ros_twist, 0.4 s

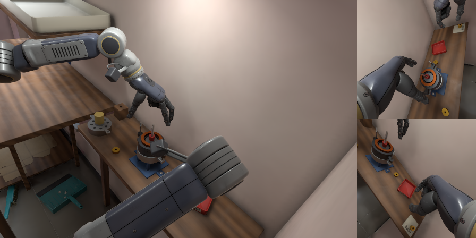R 577 -284 153, 0 0 -100, 92 40 0, 25, tips 15 19 124, 15 74 125, 6 44 74, -10 40 66, -21 39 60. L 627 -26 185, -1 0 -100, -69 73 1, 96, tips 15 12 123, 24 -106 124, 6 -107 125, -10 -40 66, -21 -39 60. Base. Camera 268 -427 587, 63 51 -59, 70 -70 16

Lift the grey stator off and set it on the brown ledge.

right_twist: {linear: {x: 0.000, y: -0.001, z: 0.000}, angular: {x: 0.00, y: 0.00, z: 0.00}}
right_gripper: {position: 0.025}
right_thumb: {thumb_x: 0.000, thumb_y: 0.000, thumb_z: 0.000}
right_index: {index_x: 0.000, index_y: 0.000, index_z: 0.000}
right_middle: {middle_x: 0.000, middle_y: 0.000, middle_z: 0.000}
right_ring: {ring_x: 0.000, ring_y: 0.000, ring_z: 0.000}
right_little: {little_x: 0.000, little_y: 0.000, little_z: 0.000}
left_twist: {linear: {x: 0.006, y: -0.037, z: 0.015}, angular: {x: 0.01, y: -0.01, z: -0.13}}
left_gripper: {position: 0.096}
left_thumb: {thumb_x: 0.000, thumb_y: 0.000, thumb_z: 0.000}
left_index: {index_x: 0.000, index_y: 0.000, index_z: 0.000}
left_middle: {middle_x: 0.000, middle_y: 0.000, middle_z: 0.000}
left_ring: {ring_x: 0.000, ring_y: 0.000, ring_z: 0.000}
left_little: {little_x: 0.000, little_y: 0.000, little_z: 0.000}
cmd_vel: {linear: {x: 0.000, y: 0.000}, angular: {z: 0.000}}
